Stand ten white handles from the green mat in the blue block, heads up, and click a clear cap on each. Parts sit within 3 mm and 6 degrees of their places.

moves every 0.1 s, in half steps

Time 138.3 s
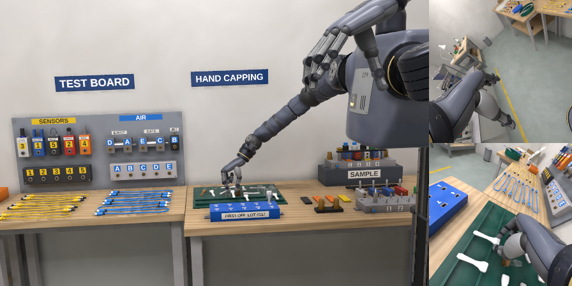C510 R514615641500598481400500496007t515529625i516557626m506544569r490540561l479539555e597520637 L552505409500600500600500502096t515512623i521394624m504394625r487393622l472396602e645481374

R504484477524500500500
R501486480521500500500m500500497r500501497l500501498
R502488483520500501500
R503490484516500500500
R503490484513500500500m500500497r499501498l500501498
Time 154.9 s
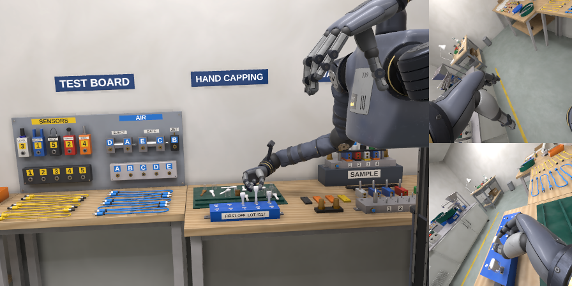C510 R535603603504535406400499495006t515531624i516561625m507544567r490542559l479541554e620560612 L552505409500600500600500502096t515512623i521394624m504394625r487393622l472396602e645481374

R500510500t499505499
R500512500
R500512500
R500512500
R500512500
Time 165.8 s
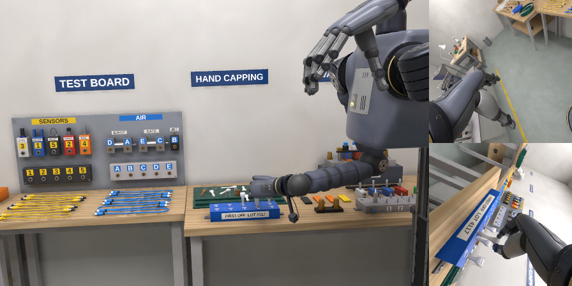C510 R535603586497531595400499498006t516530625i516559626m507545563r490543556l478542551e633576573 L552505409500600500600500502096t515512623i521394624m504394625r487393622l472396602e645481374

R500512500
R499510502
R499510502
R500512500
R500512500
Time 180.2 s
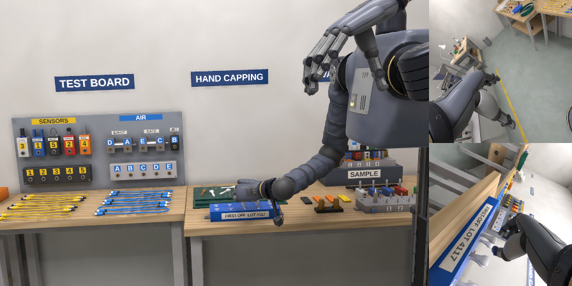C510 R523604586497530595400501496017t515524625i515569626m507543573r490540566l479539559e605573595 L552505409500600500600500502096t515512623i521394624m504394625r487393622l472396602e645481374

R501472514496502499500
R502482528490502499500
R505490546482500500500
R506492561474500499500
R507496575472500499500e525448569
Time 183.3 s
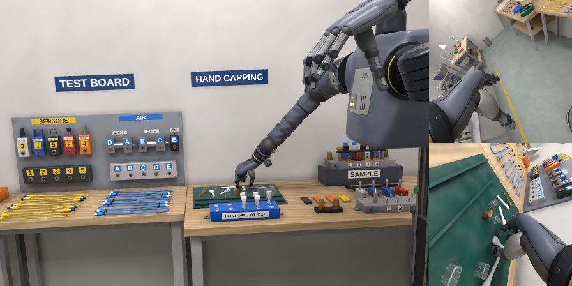C510 R530621668500595531400500499017t515524625i515569626m507543574r490540566l479539560e605517638 L552505409500600500600500502096t515512623i521394624m504394625r487393622l472396602e645481374

R500512500
hold
hold
Rt500500499
hold
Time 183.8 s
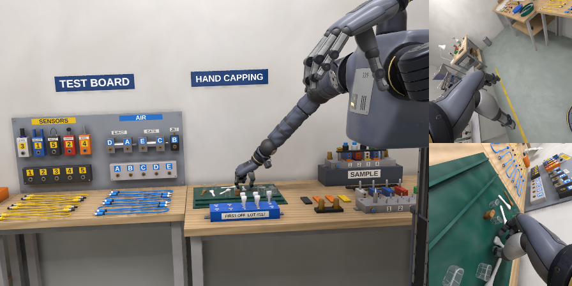C510 R530622668500595531400500499017t515524625i515569625m507543574r490540566l479539560e605518638 L552505408500600500600500502096t515512623i521394624m504394625r487393622l472396602e645481374

Rt501506500i500496500
Rt500504500i499495500
R503504500498500499500t500504500i500495500
Rt500506500i500494500
Ri501493500
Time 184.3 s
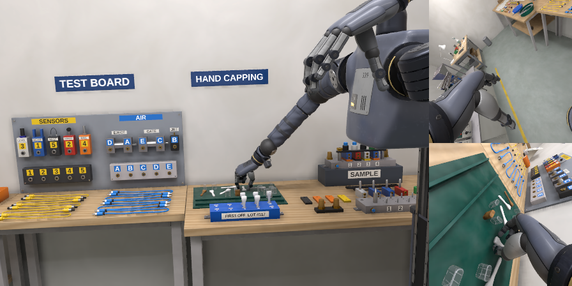C510 R529622668500595531400500498010t515529624i515566626m507543574r490540566l479539560e605518638 L552505408500600500600500502096t515512623i521394624m504394625r487393622l472396602e645481374

Rt500504500i501493500
Rt500505500i501492499
Rt500505500i501490499
Rt500501499i501493498
Rt501505498i502489497m500501499r500500499l500500499
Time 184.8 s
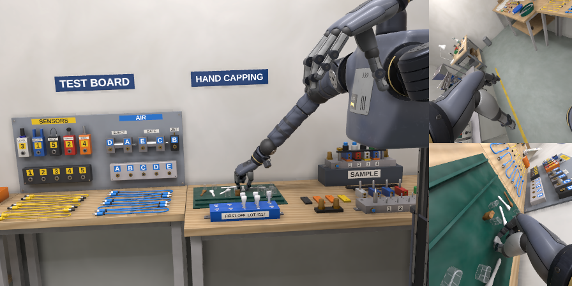C510 R529622668499595531400500498005t515533625i515563627m507543574r490540566l479539560e605518638 L552505408500600500600500502096t515512623i521394624m504394625r487393622l472396602e645481374

Rt501510496i502486495m500500497r500500497l501500497
Rt501513496i502485495
R506504500m500500497r500500497
R506490500t501511497m500500497r500500497l501500497
R504476501m500500497
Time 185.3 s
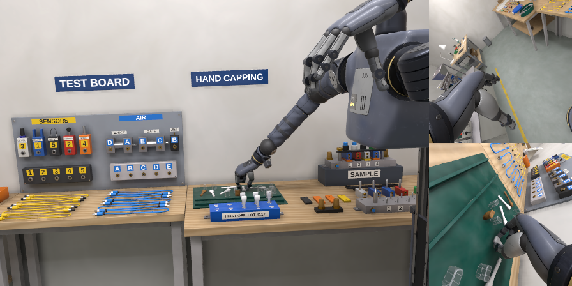C510 R530622668500595531400500499004t515533624i515561626m507544570r490540562l479539556e605517638 L552505409500600500600500502096t515512623i521394624m504394625r487393622l472396602e645481374

R498474496496498499500t501510497i502488496m500500497r500500497
R498482490492498501500t501507498i501492498m500500497r500500497l500500498
R494484492490500502500t501506498i501494498m500500497r500501498l500501499
R494486492489500501500t501507498m500501498
R495486493490500499500m500501500r499502500l500501500
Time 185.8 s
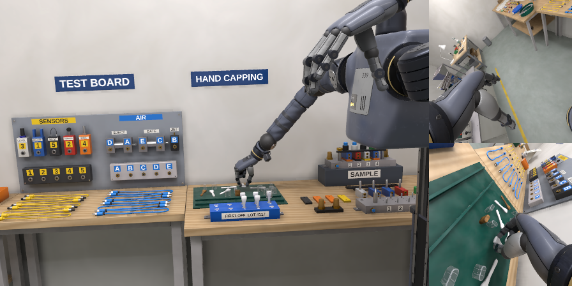C510 R529617666499597524400499498005t515532624i515561626m507544566r490540559l479540553e602510639 L552505409500600500600500502096t515512623i521394624m504394625r487393622l472396602e645481374

R500486494489500498500 Le502496501
R499482486481500497500
R495478478473500498500
R499486465464502496500
R490470462464502496500t501508498i501493498
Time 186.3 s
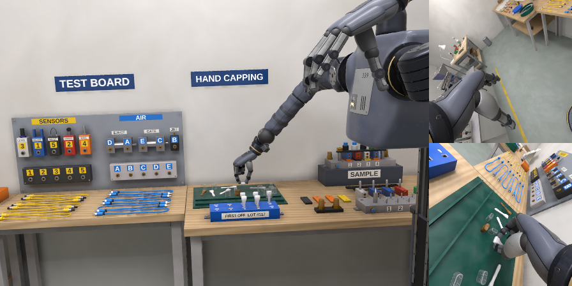C510 R528612661500600506400500498006t515532624i515561626m507545566r490541559l479540553e601505639 L552505409500600500600500502096t515512623i521394624m504394625r487393622l472396602e645480374

R484466452462500499500t501507498i501494499
R480464441460500500500
R479470435459500499500
R479478432459500499500i501493498
R479486432460500500500e496522499
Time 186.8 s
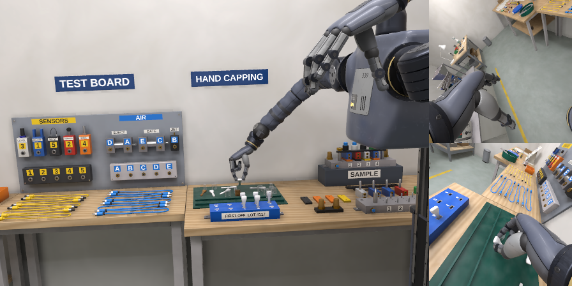C510 R523604644501596471400501498005t515532624i516562626m507545566r490541559l479540553e601505639 L552505409500600500600500502096t515512623i521394624m504394625r487393622l472396602e645480374

R476490429460500500500e486522498
R475488428460500500500
R474490425459498499500
R477492428459500499500
R478490431460500500500
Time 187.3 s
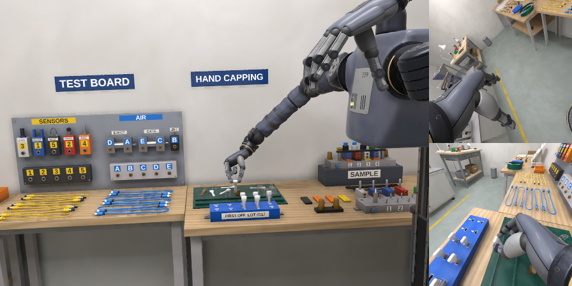C510 R517600624502579439400500498006t515532624i516561626m507545566r490541559l479540553e597512638 L552505409500600500600500502096t515512623i521394624m504394625r487393622l472396602e645480374

R479492435462500499500
R480492441462500499500
R483492446460500500500
R485496453459500499500
R488498458462500499500
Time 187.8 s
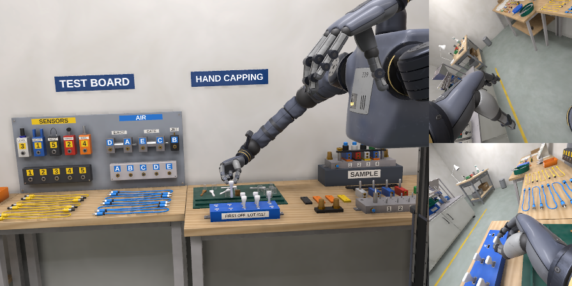C510 R512597607502552415400500497006t515532624i516561626m507545566r490541559l479540553e592523635 L552505409500600500600500502096t515512623i521394624m504394625r487393622l472396602e645480374

R489500467466500500500
R493504478472500499500
R498512487483500498500
R498516496
R500510500
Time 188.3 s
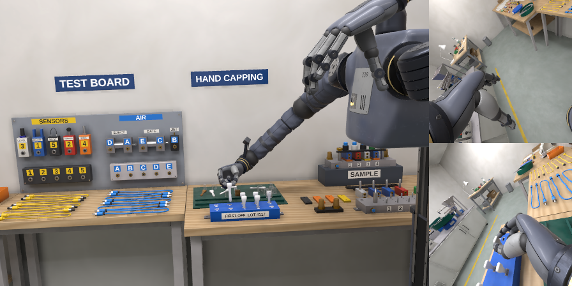C510 R510599602503533406400501497006t515532624i516561626m507545566r490541559l479540553e589532631 L552505409500600500600500502096t515512623i521394624m504394625r487393622l472396602e645480374

hold
hold
hold
R500502500502500501500
R500506500503498505500
R499510502502496507500
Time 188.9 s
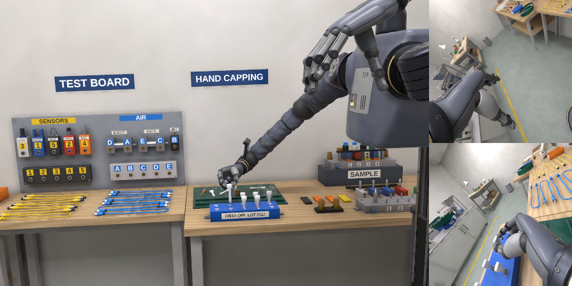C510 R510599602503535406400499497006t515532624i516561626m507545566r490541559l479540553e588533631 L552505409500600500600500502096t515512623i521394624m504394625r487393622l472396602e645480374

R499512502500498506500
R500512500
R500510500
R500510500
R500512500
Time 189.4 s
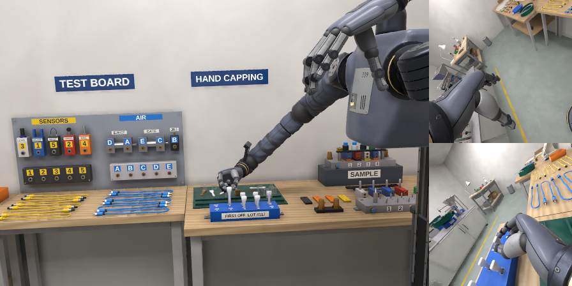C510 R510602602503535406400496496006t515532624i516561626m507545566r490541559l479540553e587536629 L552505409500600500600500502096t515512623i521394624m504394625r487393622l472396602e645480374

R500512500
R500512500
R500510500
R501512498
R500512500
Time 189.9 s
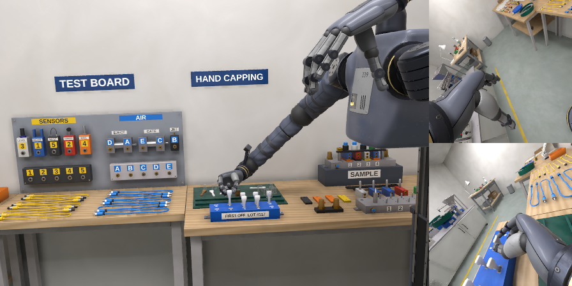C510 R510606602503535406400497496006t515532624i516561626m507545566r490541559l479540553e586538628 L552505409500600500600500502096t515512623i521394624m504394625r487393622l472396602e645480374

R500512500
R500510500
R500508500
R500504500
hold
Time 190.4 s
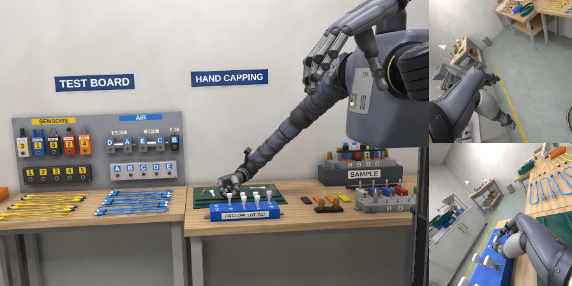C510 R510608602503535406400497496006t515532624i516561626m507545566r490541559l479540553e585541626 L552505409500600500600500502096t515512623i521394624m504394625r487393622l472396602e645480374

hold
hold
Re489488504
Re480482504
Re480482504
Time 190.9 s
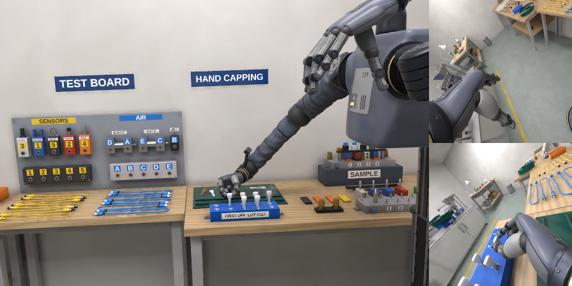C510 R510608602503535406400496496006t515532624i516561626m507545566r490541559l479540553e583539627 L552505409500600500600500502096t515512623i521394624m504394625r487393622l472396602e645480374

Re482486503
Re480486502
R500500500
Re482488500
Re477486499
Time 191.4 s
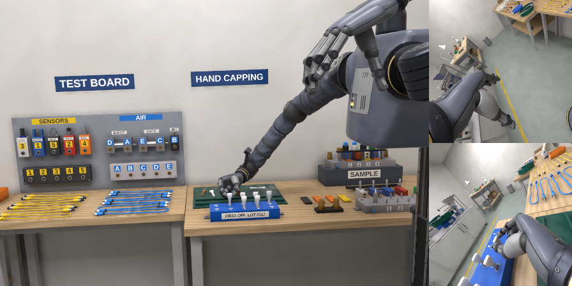C510 R510608602503535406400496496006t515532624i516561626m507545566r490541559l479540553e578535627 L552505409500600500600500502096t515512623i521394624m504394625r487393622l472396602e645480374

Re477484499
Re479488497
Rt501506499i500495499e480490496
Rt500503500i500498500
Rt500499500i500501500
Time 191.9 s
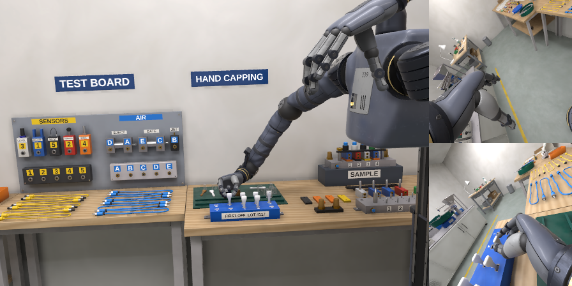C510 R510608602503535406400496496006t516532625i515562626m507545566r490541559l479540553e573532626 L552505409500600500600500502096t515512623i521394624m504394625r487393622l472396602e645480374

Rt500498500i500501500
Rt500497499i500503499
Rt500496500i500504500
Rt500493500i500507500m500500502r500500502l500500502
Rt500495500r500500503l500500503
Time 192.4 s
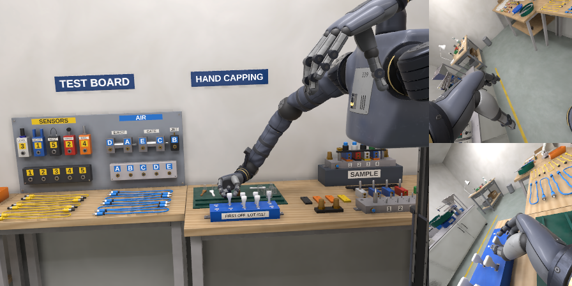C510 R510608602503535406400497496015t515526624i515568626m507545567r490541560l478540554e573532626 L552505409500600500600500502096t515512623i521394624m504394625r487393622l472396602e645480374

Ri500503499r500500504l500500503
Rm499500502
Rm499499505r500500502l500500502
Rm500499504r500500502
R500498500m500499504
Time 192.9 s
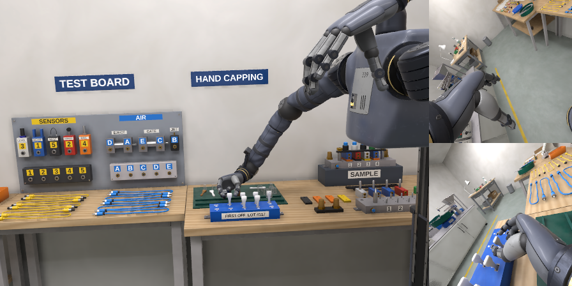C510 R510608602503535406400497496017t515524624i516570625m506544572r490541564l478540558e573532626 L552505409500600500600500502096t515512623i521394624m504394625r487393622l472396602e645480374

R500494500m500500502r500500502
R500490500r500499501l501499501
R500480500r500499501
R500470500r500499501
R502474510505508494500l500499501
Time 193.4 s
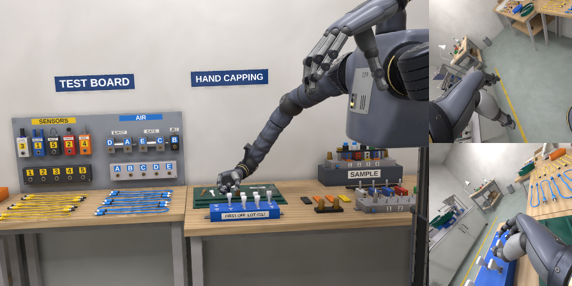C510 R510603602502535406400497496017t515524624i516570625m506543574r490540566l479539559e575528629 L552505409500600500600500502096t515512623i521394624m504394625r487393622l472396602e645480374

R506488518512518489500
R508496528515526486500
R510498535516530485500
R509498545517532483500
R510498550517532483500
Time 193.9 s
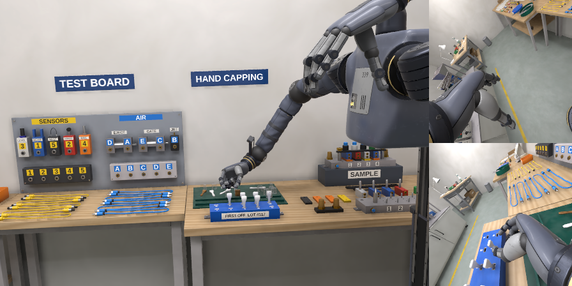C510 R512603612485549414403510522017t515524624i516570625m506544574r490540566l478539560e586517636 L552505409500600500600500502096t515512623i521394624m504394625r487393622l472396602e645480374

R510500556517532483500
R512502560517532483500
R512504566517532483500
R511506567517532483500
R511506570517530483500
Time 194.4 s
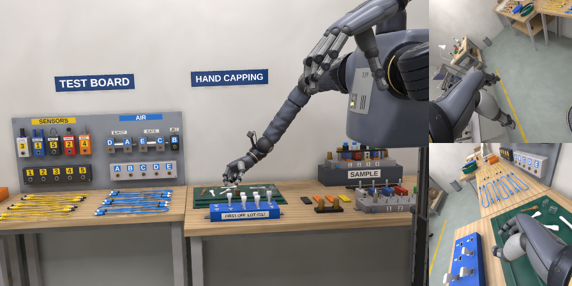C510 R514604629471565430416518551017t515524624i516570625m506544574r490540566l478539560e595509639 L552505409500600500600500502096t515512623i521394624m504394625r487393622l472396602e645480374

R510506574517530483500
R511508576517532483500
R511510576517532483500
R511510576517532483500
R510510574517532483500
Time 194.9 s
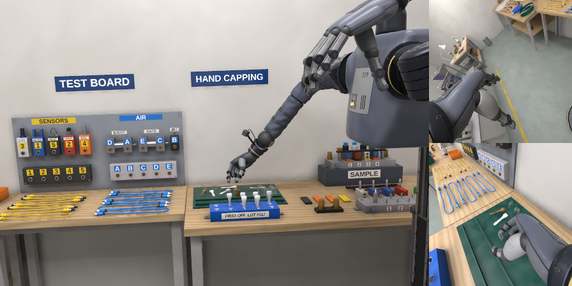C510 R517607650464579450438520576017t515524624i516570625m506544574r490540566l478539560e599506639 L552505409500600500600500502096t515512623i521394624m504394625r487393622l472396602e645480374

R508510573517532483500
R507510572517532483500
R506510566517530483500
R508512562517530483500
R507512559517532483500
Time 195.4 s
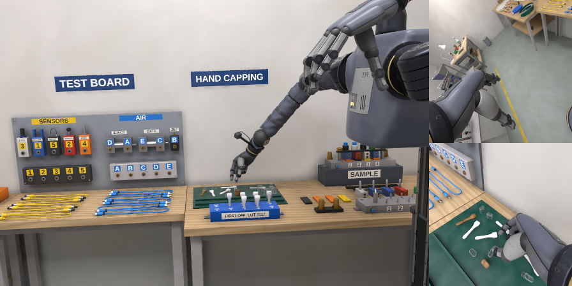C510 R519611669466590474465514593017t515524624i516570625m506544574r490540566l478539560e597507639 L552505409500600500600500502096t515512623i521394624m504394625r487393622l472396602e645480374

R504512554517532483500e469510497
R502510547517532483500
R499508541517532483500
R504514532517530483500
R503514524516526485500
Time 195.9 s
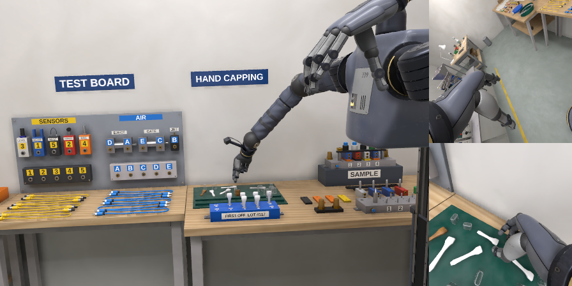C510 R521614681476597496494502600017t515524624i516570625m506544574r490540566l478539560e588510637 L552505409500600500600500502096t515512623i521394624m504394625r487393622l472396602e645480374

R501510514509518489500
R499504504504508495500
hold
hold
hold
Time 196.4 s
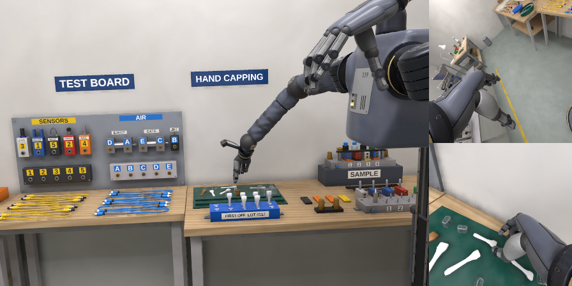C510 R521615682479598500500500600017t515524624i516570625m506544574r490540566l478539560e584512636 L552505409500600500600500502096t515512623i521394624m504394625r487393622l472396602e645480374

hold
hold
hold
hold
hold
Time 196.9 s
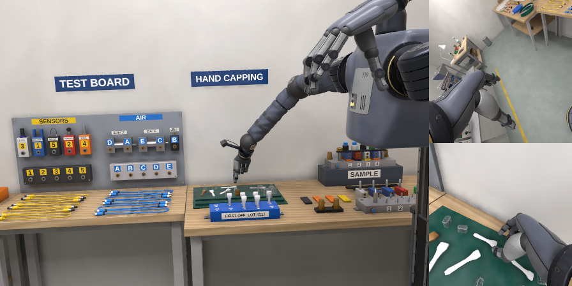C510 R521615682479598500500500600017t515524624i516570625m506544574r490540566l478539560e584512636 L552505409500600500600500502096t515512623i521394624m504394625r487393622l472396602e645480374

hold
R503514500
R504530498
R501534498499500502500
R500526500
